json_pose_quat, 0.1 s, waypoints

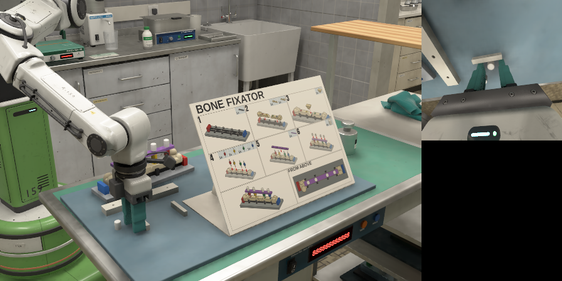R 837 -181 29, 0 0 -100, 98 -20 0, 31. Base. Camera 1583 -734 599, -63 68 -38, 73 68 0
{"arm": {"position": [0.837, -0.181, 0.029], "rotation": [0.002, 0.774, 0.633, 0.001], "gripper": 0.031}, "base": [0.000, 0.000, 0.000]}

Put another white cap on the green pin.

{"arm": {"position": [0.837, -0.182, 0.029], "gripper": 0.000}}
